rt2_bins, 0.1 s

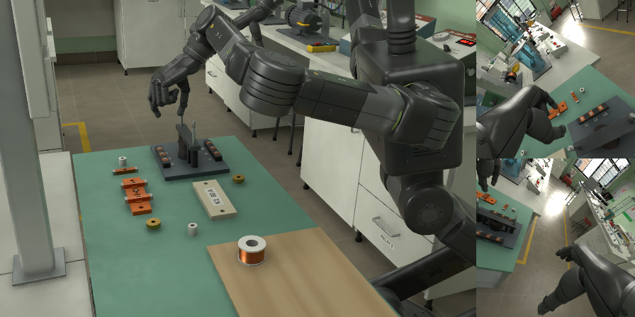R 415 -287 219, 0 0 -100, 100 0 0, 96, tips 15 -12 123, 21 106 124, 4 106 125, -13 107 122, -28 104 102. L 587 33 159, 2 1 -100, -94 -33 -2, 22, tips 15 -21 125, 15 -73 125, 6 -43 74, -10 -40 66, -22 -39 60. Base. Camera 436 1139 556, -1 -91 -42, -100 0 2

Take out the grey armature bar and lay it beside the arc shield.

0 128 128 128 128 128 128 0 128 128 128 128 128 128 128 128 128 128 128 128 128 128 128 121 114 128 128 128 128 196 128 128 128 128 128 128 128 128 128 128 128 128 128 128 128 128 128 128
